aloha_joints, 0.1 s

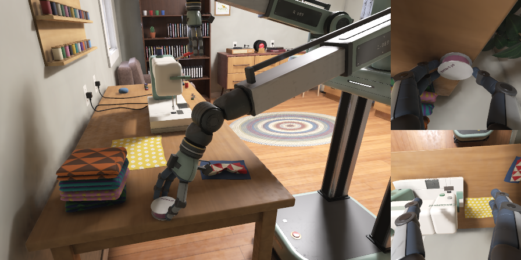R joints 5 106 176 0 -106 -95, 622 -223 338, 0 0 -100, 0 100 0, 126, tips 0 -75 146, 12 74 147, -12 74 147. L joints 11 74 268 1 -46 -91, 815 316 21, 47 8 -88, -19 98 -1, 59, tips 0 38 145, 12 -39 146, -12 -38 146. Torso joints 671. Camera 835 818 432, -18 -90 -39, -98 21 -2
[0.193, 1.300, 0.268, 0.019, -0.806, -1.581, 0.47, 0.000, 0.038, 0.145, 0.012, -0.039, 0.146, -0.012, -0.038, 0.146, 0.092, 1.846, 0.176, -0.001, -1.845, -1.663, 1.00, 0.000, -0.075, 0.146, 0.012, 0.074, 0.147, -0.012, 0.074, 0.147, 0.671]

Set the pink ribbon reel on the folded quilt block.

[0.191, 1.301, 0.268, 0.006, -0.808, -1.575, 0.35, 0.000, 0.030, 0.144, 0.012, -0.032, 0.146, -0.012, -0.028, 0.145, 0.092, 1.846, 0.176, -0.001, -1.845, -1.662, 1.00, 0.000, -0.075, 0.146, 0.012, 0.074, 0.147, -0.012, 0.074, 0.147, 0.671]
